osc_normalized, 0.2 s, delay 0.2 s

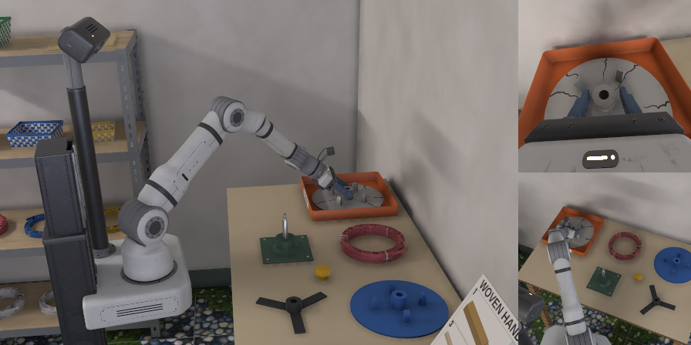R 774 270 38, 78 -16 -61, -20 -98 0, 55. Base. Camera 45 -1660 1002, 19 90 -40, 97 -23 -4

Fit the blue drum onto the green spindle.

[-0.006, -0.040, 0.187, 0.000, 0.000, 0.000, 0.00, 0.000, 0.000, 0.000]
